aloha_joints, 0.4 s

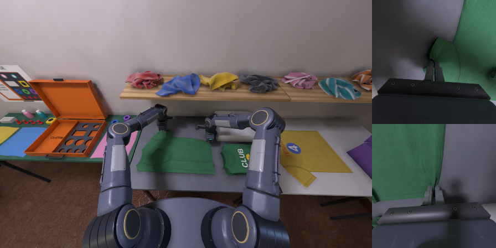R joints 9 64 18 78 -49 51 -53, 564 -157 14, 1 0 -100, 100 -4 1, 6. L joints 15 82 45 47 -70 73 -66, 655 166 14, 1 0 -100, -100 4 -1, 2. Torso joints 520. Base. Head 0 48. Camera 52 0 772, 67 0 -74, 0 -100 0
[0.261, 1.426, 0.785, 0.818, -1.222, 1.273, -1.151, 0.02, 0.155, 1.117, 0.312, 1.353, -0.860, 0.885, -0.920, 0.06, 0.520, 0.000, 0.000, 0.000, 0.002, 0.837]

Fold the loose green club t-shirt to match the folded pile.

[0.315, 1.337, 0.770, 1.022, -1.260, 1.173, -1.037, 0.01, 0.141, 1.069, 0.283, 1.442, -0.901, 0.807, -0.855, 0.01, 0.520, 0.000, 0.000, 0.000, 0.005, 0.836]
